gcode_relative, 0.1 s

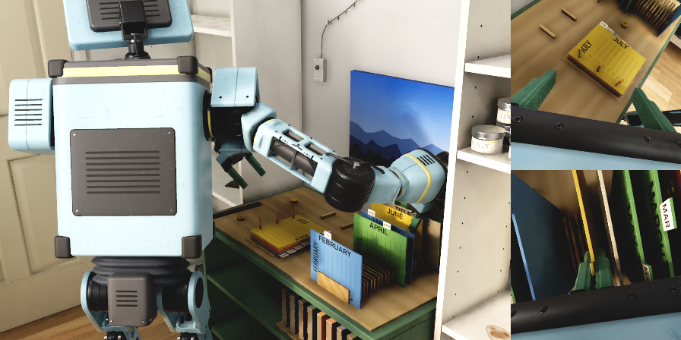R 95 -708 131, 33 26 -91, 63 -78 0, 3. L 356 -246 177, -30 -65 -70, -91 41 1, 110. Base. Camera -1315 -407 817, 94 8 -34, 8 -100 -4

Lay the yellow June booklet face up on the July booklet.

T1 G91 G1 X0.0 Y0.0 Z0.0 A0.0 B0.0 C0.0 S0.2
